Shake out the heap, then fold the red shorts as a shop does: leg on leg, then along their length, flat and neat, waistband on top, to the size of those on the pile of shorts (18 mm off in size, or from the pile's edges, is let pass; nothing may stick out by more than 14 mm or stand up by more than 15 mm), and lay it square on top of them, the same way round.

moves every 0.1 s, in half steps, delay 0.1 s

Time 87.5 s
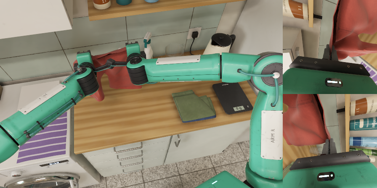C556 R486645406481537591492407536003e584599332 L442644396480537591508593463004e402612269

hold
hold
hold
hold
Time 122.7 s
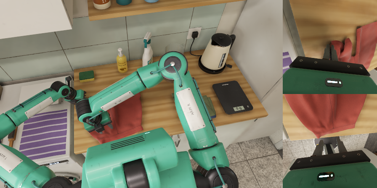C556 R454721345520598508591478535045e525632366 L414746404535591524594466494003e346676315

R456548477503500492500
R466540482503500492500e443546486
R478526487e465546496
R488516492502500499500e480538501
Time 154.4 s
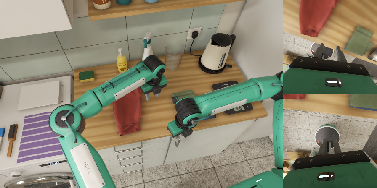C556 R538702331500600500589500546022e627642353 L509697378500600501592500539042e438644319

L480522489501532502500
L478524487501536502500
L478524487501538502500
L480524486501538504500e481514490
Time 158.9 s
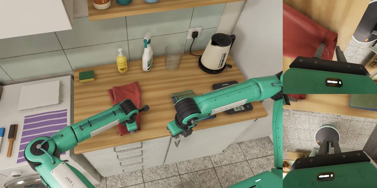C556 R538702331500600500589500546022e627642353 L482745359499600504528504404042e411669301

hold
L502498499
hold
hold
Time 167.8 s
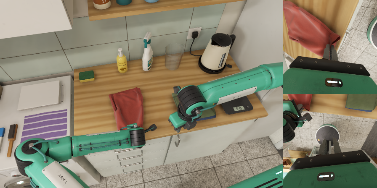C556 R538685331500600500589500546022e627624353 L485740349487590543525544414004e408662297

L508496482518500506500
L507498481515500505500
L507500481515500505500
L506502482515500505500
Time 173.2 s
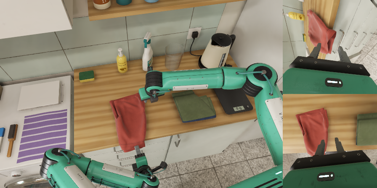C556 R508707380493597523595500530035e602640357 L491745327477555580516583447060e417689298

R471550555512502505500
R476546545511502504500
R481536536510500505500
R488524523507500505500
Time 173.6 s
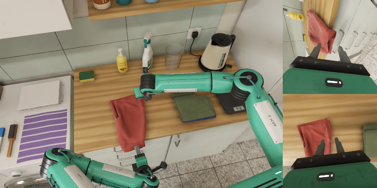C556 R500719394491594533596499528035e594647357 L491745327477555580516583447060e417689298

R496514514
R500506506503500500500
hold
hold
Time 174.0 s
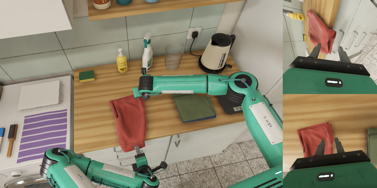C556 R498723397490593536596500528035e592650356 L491745327477555580516583447060e417689298

hold
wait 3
R504496499
hold
hold
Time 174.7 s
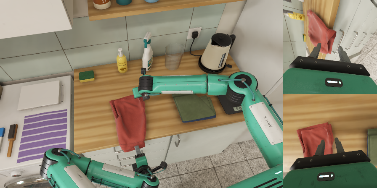C556 R498723397490593536596500528035e592650356 L491745327477555580516583447060e417689298

hold
R494526505497500500497
R486554515
R482570519496500498500
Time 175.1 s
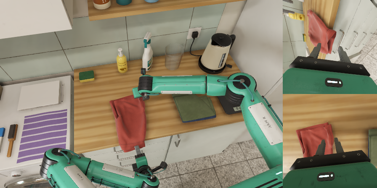C556 R498725398490593536596500528032e591651356 L491744327477555580516583447060e417689298

R483562517496500498500
R491538511
R500510503
hold
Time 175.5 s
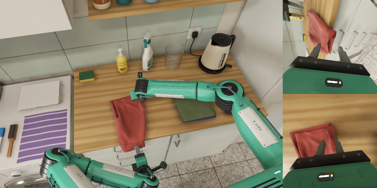C556 R494738402491594533596499528032e584660354 L491745327477555580516583447060e417689298

hold
R502498499
R502502499
R502506499
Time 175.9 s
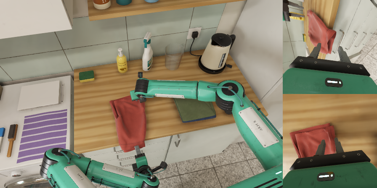C556 R494737402491594533596500528032e584660354 L491745327477555580516583447060e417689298

R502508499
R502508499
R503510497
R504510499
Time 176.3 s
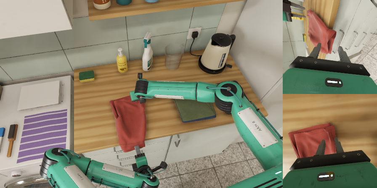C556 R494740402491594533596500528032e584661354 L491745327477555580516583447060e417689298

R503508500
R503508500
R502508499
R502508499
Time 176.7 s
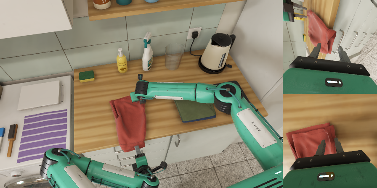C556 R494742402491594533596499528032e583662354 L491745327477555580516583447060e417689298

R502508499
R503510497
R503508497
R502508499
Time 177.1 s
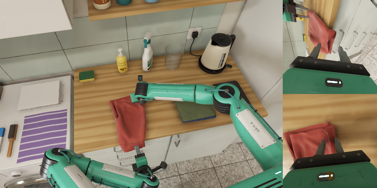C556 R494745402491594533596499528032e583664354 L491745327477555580516583447060e417689298

R502508499
R502508499
R503504497
hold
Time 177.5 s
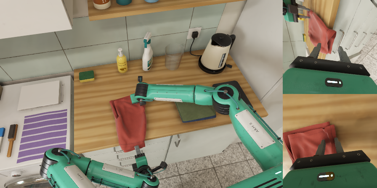C556 R494746402491594533596500528032e582665353 L491745327477555580516583447060e417689298

hold
hold
R502498499500500500490
R502498499500500500490
R503498497500500500490
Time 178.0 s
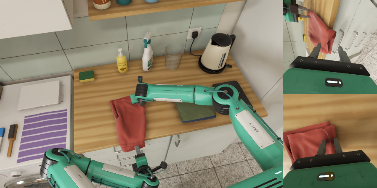C556 R494747402491594533596499528022e582665353 L491745327477555580516583447060e417689298

R503498497500500500490
R503498497501500502492
R502498499501500502494
hold
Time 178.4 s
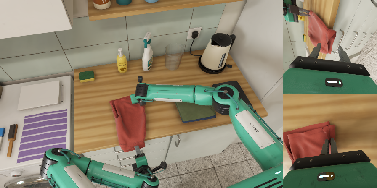C556 R494747402490594533596500528003e582665353 L491745327477555580516583447060e417689298

R502498499500500500495
R503498497
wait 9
R502496499
R501494502
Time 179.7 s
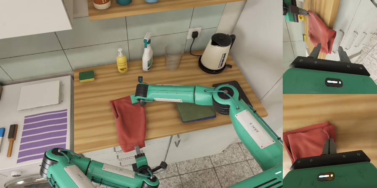C556 R494747402491594533596500528002e583665353 L491745327477555580516583447060e417689298

R501490504
R500488506
R499490508
R498494510
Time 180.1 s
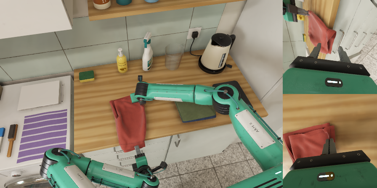C556 R494745404491594533596500528002e582665353 L491745327477555580516583447060e417689298

R498496513501500502500
R498496513504500502500
R500496516
R501496513504500502500
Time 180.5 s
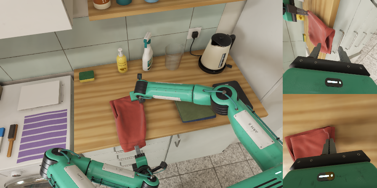C556 R493745406490593534596500528002e581665353 L491745327477555580516583447060e417689298

R499496508
R500496506
hold
hold
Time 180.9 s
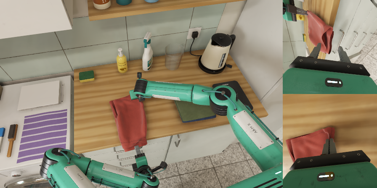C556 R493745409490593536596500528002e580666352 L491745327477555580516583447060e417689298

R503498497
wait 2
R503498497500500500530
R503500497
R503500495
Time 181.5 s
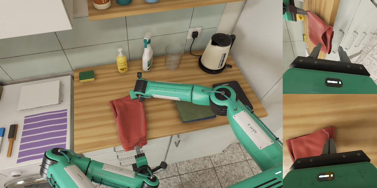C556 R493745409490593536596500528004e580666352 L491745327477555580516583447060e417689298

R503500495
hold
hold
R503496497501500502528
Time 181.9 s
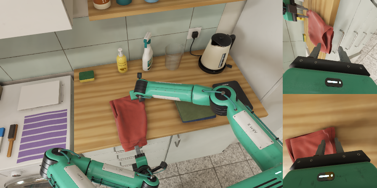C556 R493745408490593536596500528032e580666352 L491745327477555580516583447060e417689298

R503490497
R505480496
R505466490
R505450485
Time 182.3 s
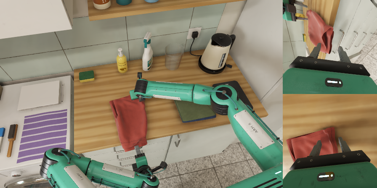C556 R493743408489593536596500528060e581665353 L491745327477555580516583447060e417689298

R507438478499500498500
R512432468495498497500
R520432459492496497500
R526434448489494496500
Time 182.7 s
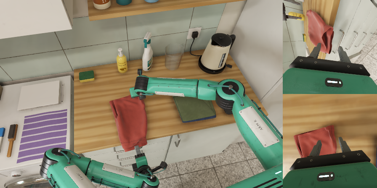C556 R494732404490593535596500529060e585657355 L491745327477555580516583447060e417689298

R533438437489494496500
R537442430488494495500
R539446426488494495500
R539452423486494496500
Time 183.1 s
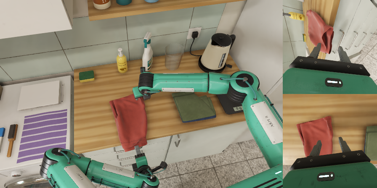C556 R500719392491596527595500533060e594648357 L491745327477555580516583447060e417689298

R539456423486492496500
R539460423488492495500e533470501
R537464423486492493500
R534468423486490493500
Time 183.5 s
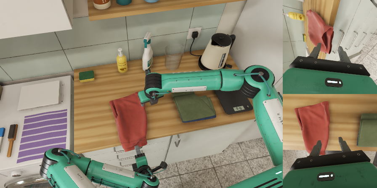C556 R507711378492598520593500537060e603641357 L491745327477555580516583447060e417689298

R529476433488490495500
R526482445490494495500
R518488460492496497500
R512492477
